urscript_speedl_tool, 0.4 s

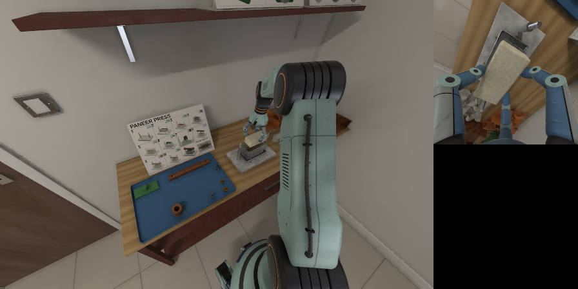R 209 532 597, 0 100 -1, -50 0 87, 63, tips 0 -46 147, 32 18 146, -30 18 146. Base. Camera 712, 0 71 70, 100 0 0

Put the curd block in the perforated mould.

speedl(in_tool([-0.010, 0.013, 0.060, 0.00, -0.01, -0.01]), a=5)
rq_move(170)
set_thumb([0.000, 0.000, 0.000])
set_index([0.000, 0.000, 0.000])
set_middle([0.000, 0.000, 0.000])
set_base([0.000, 0.000, 0.000])
